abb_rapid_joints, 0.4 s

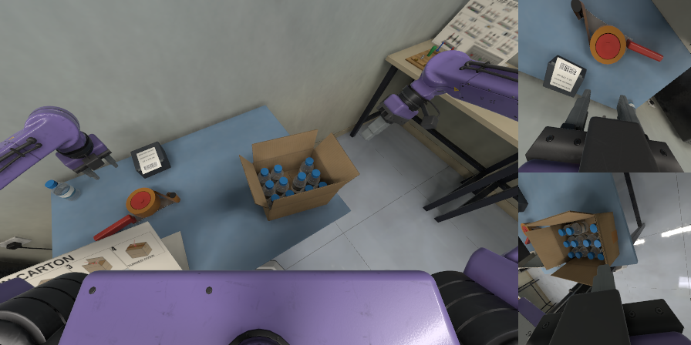R joints 130 54 31 82 -7 -89 13, 519 -335 293, -13 46 -88, 24 -85 -48, 0. L joints 118 92 57 114 -74 -103 -75, 429 482 239, 9 20 -97, -77 64 6, 49. Torso joints 840. Base. Head 0 60. Camera 116 0 759, 50 0 -87, 0 -100 0
T_ROB_R: MoveAbsJ [129.8,53.5,31.3,82.0,-7.1,-89.3,13.3], vmax, fine, tool0;
T_ROB_R: g_MoveTo 0.0;
T_ROB_L: MoveAbsJ [117.6,92.3,57.4,113.8,-73.6,-103.3,-74.9], vmax, fine, tool0;
T_ROB_L: g_MoveTo 48.8;
Set_torso [840.4];
Set_base [0.0,0.0,0.0];
Set_head [0.0,60.1];

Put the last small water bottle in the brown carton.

T_ROB_R: MoveAbsJ [129.8,53.5,31.3,81.9,-7.1,-89.3,13.3], vmax, fine, tool0;
T_ROB_L: MoveAbsJ [116.5,94.8,53.3,94.6,-86.5,-87.0,-90.8], vmax, fine, tool0;
